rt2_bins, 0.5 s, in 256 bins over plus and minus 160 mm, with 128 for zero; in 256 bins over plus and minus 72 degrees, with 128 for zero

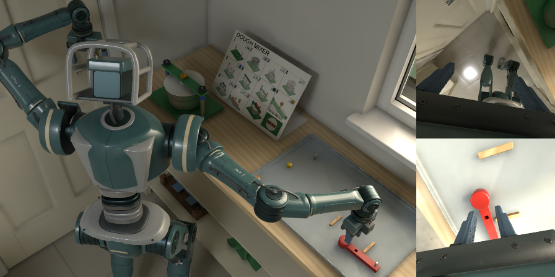R -33 -765 884, -1 -1 -100, 74 -68 0, 35. L 357 218 1177, 0 0 -100, 0 -100 0, 110. Base. Camera -905 -449 2203, 68 13 -73, 17 -98 -1

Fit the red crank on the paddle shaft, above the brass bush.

0 111 113 116 128 128 135 174 128 128 128 128 128 128 0 128 128 128
